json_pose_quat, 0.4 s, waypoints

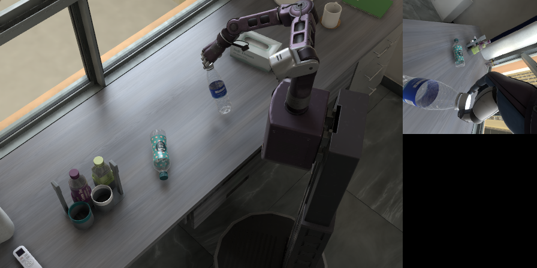R 420 -416 227, 30 -16 -94, 47 88 0, 19, tips 13 16 105, 13 60 106, 6 36 60, -9 34 54, -18 33 48. Base. Camera 49 960 1747, 16 -56 -81, -96 -28 0
{"arm": {"position": [0.420, -0.416, 0.227], "rotation": [0.170, 0.240, 0.955, -0.044], "gripper": 0.019, "thumb": [0.013, 0.016, 0.105], "index": [0.013, 0.060, 0.106], "middle": [0.006, 0.036, 0.060], "ring": [-0.009, 0.034, 0.054], "little": [-0.018, 0.033, 0.048]}, "base": [0.000, 0.000, 0.000]}

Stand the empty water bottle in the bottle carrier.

{"arm": {"position": [0.377, -0.393, 0.239], "rotation": [0.163, 0.238, 0.956, -0.043], "gripper": 0.005, "thumb": [0.013, 0.020, 0.104], "index": [0.012, 0.056, 0.105]}}
